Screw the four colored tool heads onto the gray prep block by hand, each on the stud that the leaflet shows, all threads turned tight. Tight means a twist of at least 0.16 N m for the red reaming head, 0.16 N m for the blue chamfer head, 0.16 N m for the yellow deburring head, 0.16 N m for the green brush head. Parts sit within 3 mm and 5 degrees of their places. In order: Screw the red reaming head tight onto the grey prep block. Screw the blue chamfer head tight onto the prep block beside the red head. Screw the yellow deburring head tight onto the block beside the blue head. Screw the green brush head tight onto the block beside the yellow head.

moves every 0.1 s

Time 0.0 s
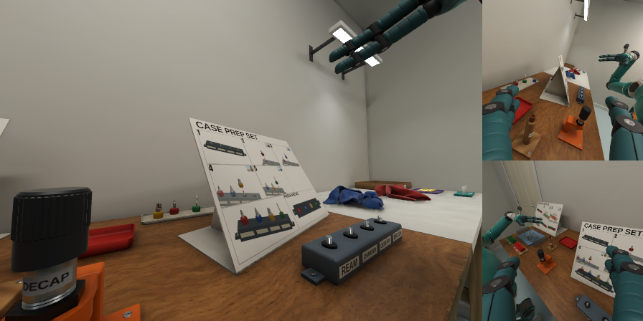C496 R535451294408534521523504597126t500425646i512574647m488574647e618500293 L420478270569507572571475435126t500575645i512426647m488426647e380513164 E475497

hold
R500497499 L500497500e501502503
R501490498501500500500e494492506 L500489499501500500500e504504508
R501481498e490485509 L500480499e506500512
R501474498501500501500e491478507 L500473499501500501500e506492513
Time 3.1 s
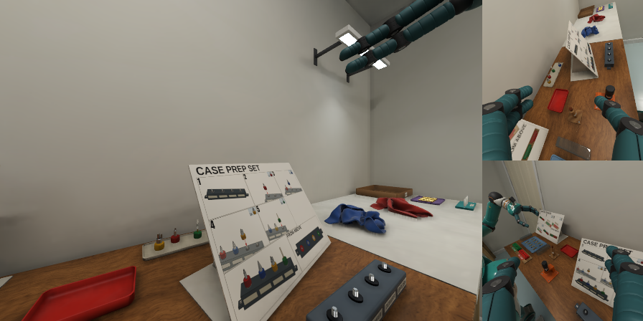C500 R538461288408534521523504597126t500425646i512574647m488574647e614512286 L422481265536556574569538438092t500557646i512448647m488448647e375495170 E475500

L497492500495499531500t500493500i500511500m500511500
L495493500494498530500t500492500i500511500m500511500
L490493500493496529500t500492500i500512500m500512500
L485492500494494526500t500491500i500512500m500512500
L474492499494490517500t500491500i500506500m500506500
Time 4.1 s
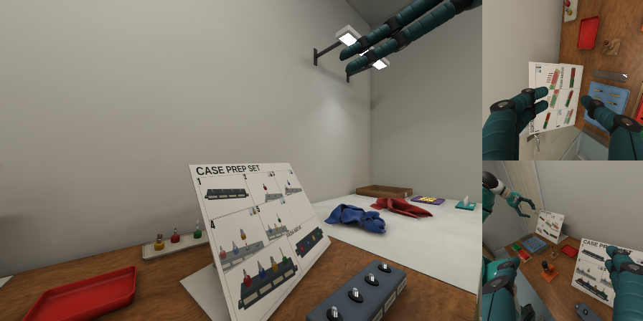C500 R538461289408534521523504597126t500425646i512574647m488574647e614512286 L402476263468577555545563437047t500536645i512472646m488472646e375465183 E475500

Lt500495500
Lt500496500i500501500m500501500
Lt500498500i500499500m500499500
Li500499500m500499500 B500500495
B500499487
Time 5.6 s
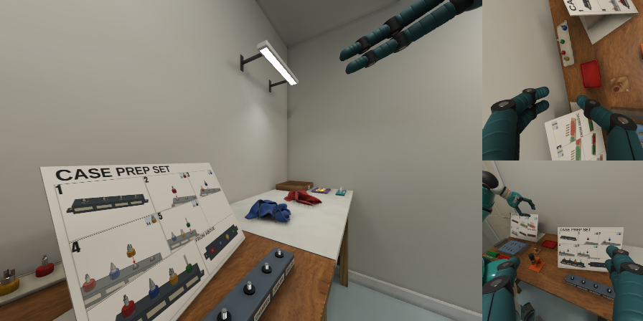C501 R540460292409534523526504596126t500425646i512574647m488574647e616511286 L403474270469577555543563436041t500530645i512472646m488472646e375463191 E475500

B501496418
B501497418
B501497420
B501497421
B501497424
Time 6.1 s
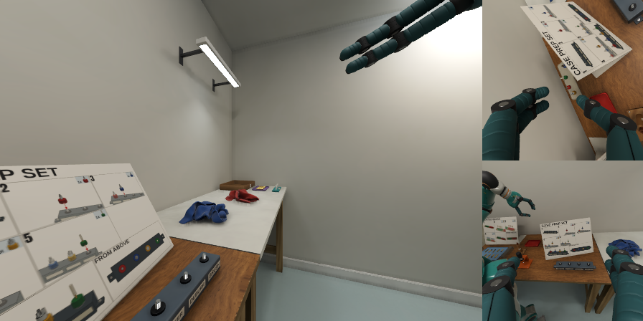C500 R541460292409534524527504596126t500425646i512574647m488574647e617511286 L404475272469577556542563435041t500530645i512472646m488472646e375464193 E475500

B501497428
B501497434
B501497440
B501497446
B500498454
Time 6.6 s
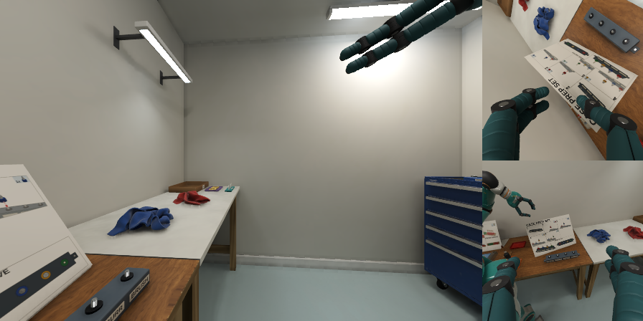C501 R545460292409534522525504597126t500425646i512574647m488574647e621511288 L408474270468577555543563436041t500530645i512472646m488472646e381463190 E475500

B500499462
B500499472
B500499481
B500499490
hold
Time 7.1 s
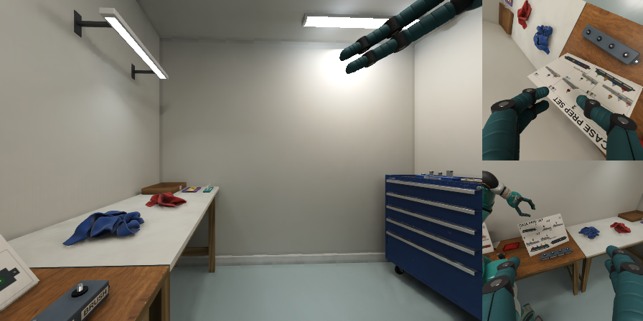C500 R537458292408534521523504597126t500425646i512574647m488574647e613509289 L401472267467577554544563437041t500530645i512472646m488472646e375461187 E475500

hold
hold
E509503
E530510
E562521
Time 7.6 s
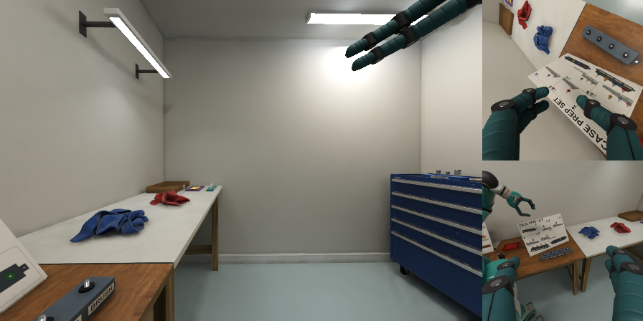C501 R539459290409534522525504597126t500425646i512574647m488574647e615510286 L403474268468577555543564436041t500530645i512472646m488472646e375463188 E477501

E594532
E622541
E639547
E646550
E639548
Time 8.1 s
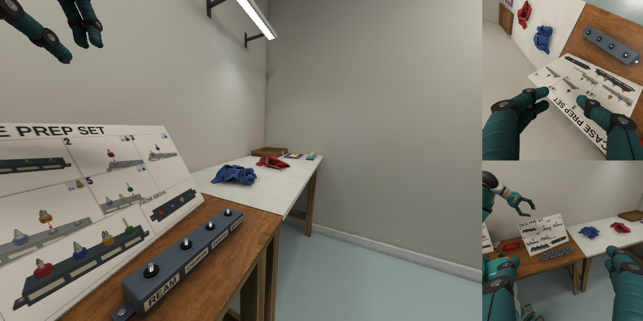C511 R569457259434534567572504569126t500425646i512574647m488574647e631508215 L441471313502577564503564423041t500530645i512472646m488472646e375460259 E513513

E621541
E592531
E557519
hold
hold
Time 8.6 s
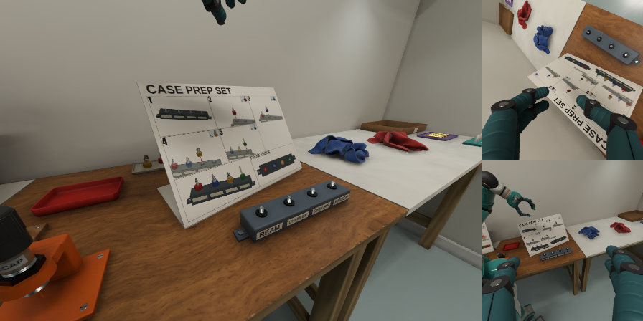C522 R574452222480534592598504520126t500425646i512574647m488574647e603503152 L494466335535577553462564433041t500530645i512472646m488472646e410455325 E540522

hold
hold
hold
hold
L492499510493484490500
L483498520485468479500
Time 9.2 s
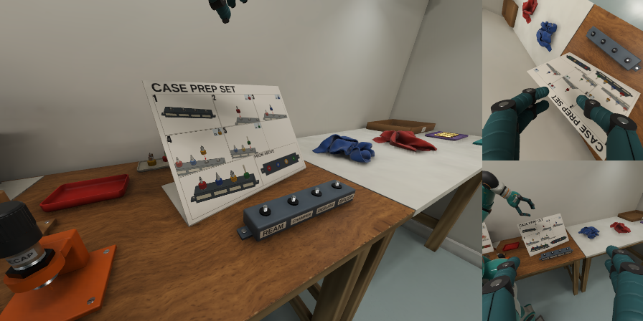C522 R574452220482534592598504518126t500425646i512574647m488574647e601503150 L494466338536577552478562424041t500530645i512472646m488472646e410455326 E541522

L477503526483460475500
L476509528484458476500
L475514529485457477500
L475516529487457477500
L473518529490455477500
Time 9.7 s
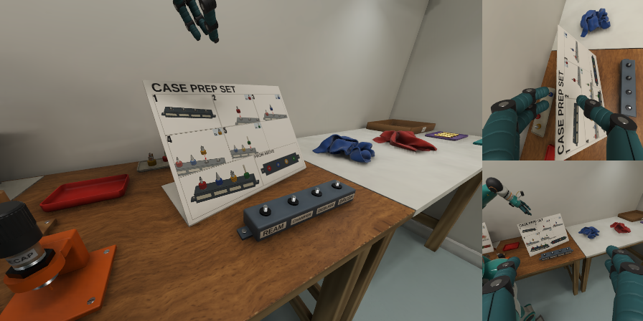C522 R574452220482534592598504518126t500425646i512574647m488574647e602503150 L480472353527578557563530428041t500530645i512472646m488472646e396454318 E541522

L472520529493454477500
L471524530495455476500
L470528530497455474500
L469530528499456473500
L469532527498457471500
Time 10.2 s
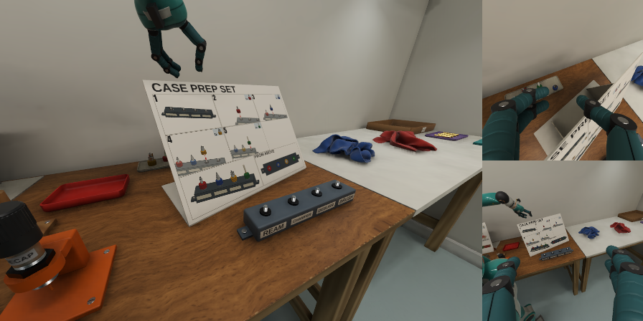C522 R574452220482534592598504518126t500425646i512574647m488574647e602503150 L463486369510574567599486501041t500530645i512472646m488472646e387447308 E541522

L472532524495459470500
L473531522493459469500
L476528520491459470500
L478526517489459471500
L481524515487459472500
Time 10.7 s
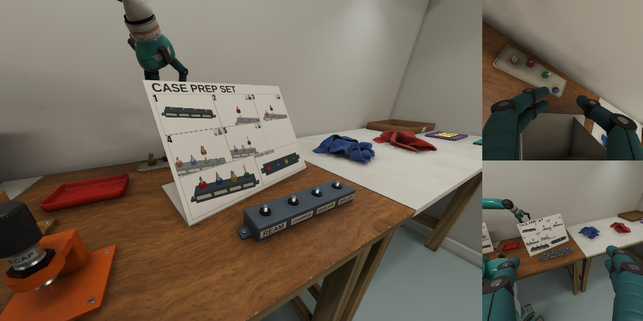C522 R574452220482534592598504518126t500425646i512574647m488574647e602503150 L449502380503581559550448569041t500530645i512472646m488472646e386444305 E541522

L482522514486458473500
L483521514485458476500
L484521513484457479500
L485520513484456481500e508525517
L485520513484455483500
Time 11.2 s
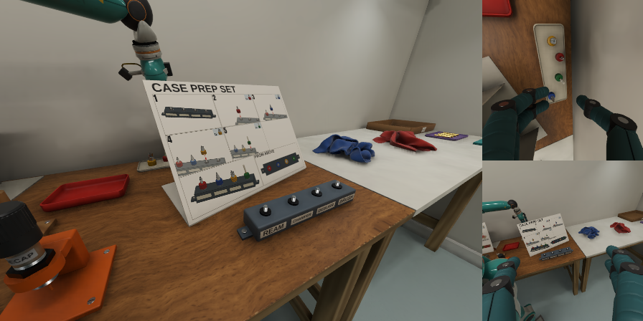C522 R574451220482534592598504518126t500425646i512574647m488574647e602503150 L440514387501594535462468587041t500530645i512472646m488472646e388455312 E541522

L485520513484454486500
L484523513484452489500
L484523513485452492500
L484524513486452494500
L485526512489452496500
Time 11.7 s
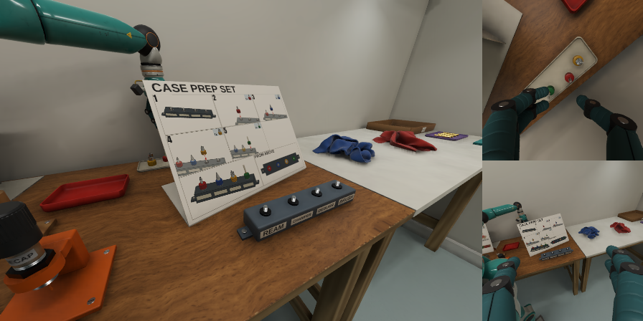C522 R574452220482534592598504518126t500425646i512574647m488574647e602503150 L432527393500600506403499526041t500530645i512472646m488472646e398470322 E541522

L487528510492452498500
L491527507496460499500
L495524504499471500500
L497515501500484500500
hold
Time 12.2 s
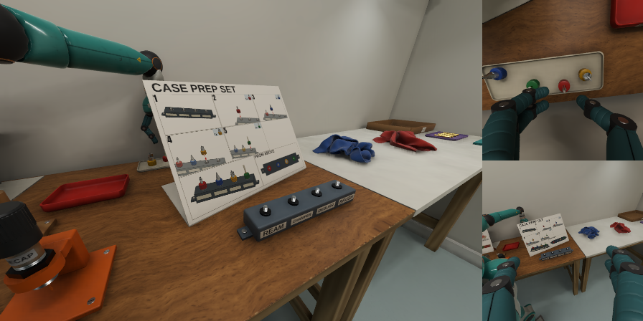C522 R574452220482534592598504518126t500425646i512574647m488574647e602503150 L428538395500600500404500472041t500530645i512472646m488472646e404477325 E541522

hold
hold
hold
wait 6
L498515500500504500500
L496529499500508500500
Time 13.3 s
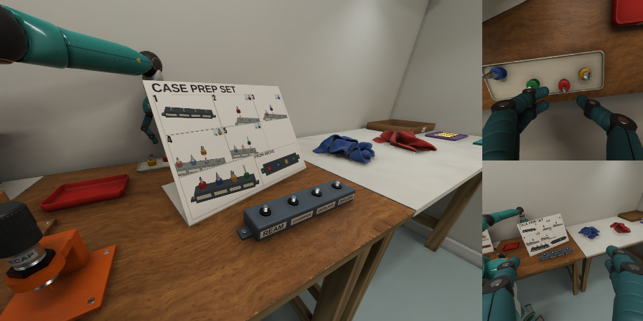C522 R574452220482534592598504518126t500425646i512574647m488574647e602503150 L428540395500600500403500475041t500530645i512472646m488472646e403478325 E541522

L497532499500507500500
L499526500500504500500
L500521500
L500516500
L500509500
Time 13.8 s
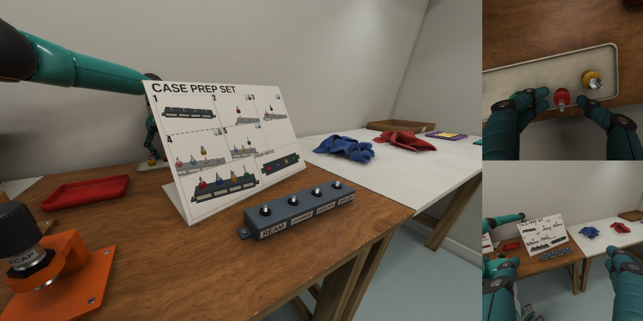C522 R574452220482534592598504518126t500425646i512574647m488574647e602503150 L427554395500600500402500481041t500530645i512472646m488472646e405484325 E541522

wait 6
L501500500
hold
hold
hold
hold
Le500492501
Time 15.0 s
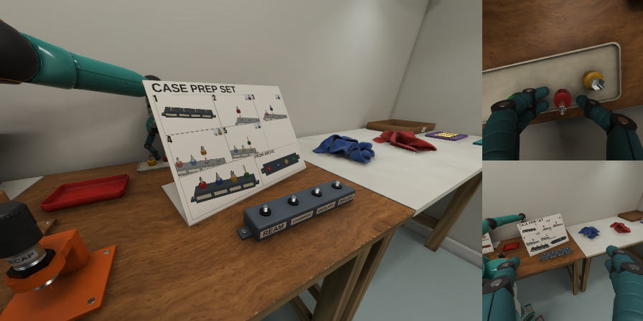C522 R574452220482534592598504518126t500425646i512574647m488574647e602503150 L428554395500600500402500481041t500530645i512472646m488472646e405485325 E541522

Le501487502
Le501486502
L500500499e501488502
Le502489502
L500500500e503489502
